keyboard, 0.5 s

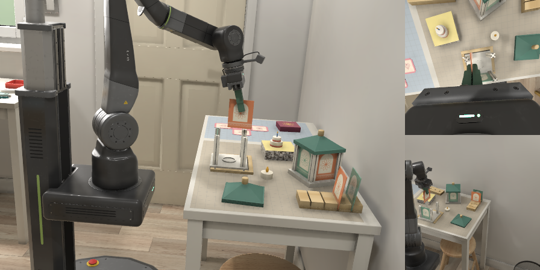R 145 328 1339, 26 96 -4, -15 0 -99, 1. Base. Camera 517, 2 30 95, 100 -6 0

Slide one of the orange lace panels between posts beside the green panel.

> a20 f1 w17 q4 x1
